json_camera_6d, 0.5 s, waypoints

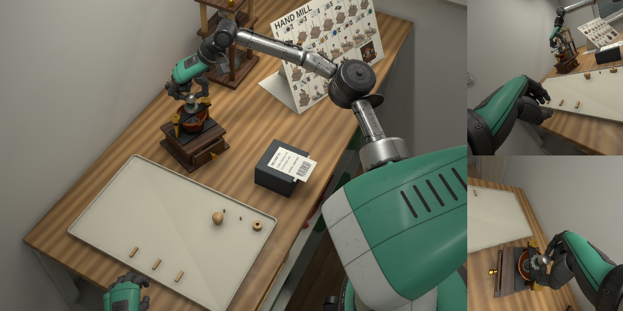R -118 -152 1353, 1 62 78, -99 11 -7, 13, tips 17 25 106, 18 64 108, 6 43 74, -10 40 66, -21 39 60. L -194 298 1092, 14 10 99, 21 97 -13, 16, tips 15 -32 124, 21 -62 125, 4 -62 125, -13 -63 122, -28 -65 109. Base. Camera 2004, -1 -63 -78
{"right": {"position": [-0.118, -0.152, 1.353], "rotation": [0.133, 0.776, -0.617, -0.991, 0.114, -0.072], "gripper": 0.013, "thumb": [0.017, 0.025, 0.106], "index": [0.018, 0.064, 0.108], "middle": [0.006, 0.043, 0.074], "ring": [-0.010, 0.040, 0.066], "little": [-0.021, 0.039, 0.060]}, "left": {"position": [-0.194, 0.298, 1.092], "rotation": [0.969, -0.222, -0.112, 0.207, 0.970, -0.131], "gripper": 0.016, "thumb": [0.015, -0.032, 0.124], "index": [0.021, -0.062, 0.125], "middle": [0.004, -0.062, 0.125], "ring": [-0.013, -0.063, 0.122], "little": [-0.028, -0.065, 0.109]}, "base": [0.000, 0.000, 0.000]}

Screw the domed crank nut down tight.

{"right": {"position": [-0.117, -0.154, 1.353], "rotation": [-0.810, 0.458, -0.365, -0.586, -0.634, 0.504], "gripper": 0.000, "thumb": [0.018, 0.033, 0.104], "index": [0.019, 0.056, 0.104], "middle": [0.006, 0.043, 0.068], "ring": [-0.010, 0.040, 0.061], "little": [-0.020, 0.040, 0.054]}, "left": {"position": [-0.194, 0.298, 1.092], "rotation": [0.969, -0.222, -0.111, 0.207, 0.969, -0.132], "gripper": 0.016, "thumb": [0.015, -0.031, 0.124], "index": [0.021, -0.062, 0.125], "middle": [0.004, -0.063, 0.125], "ring": [-0.013, -0.063, 0.122], "little": [-0.028, -0.064, 0.109]}, "base": [0.000, 0.000, 0.000]}
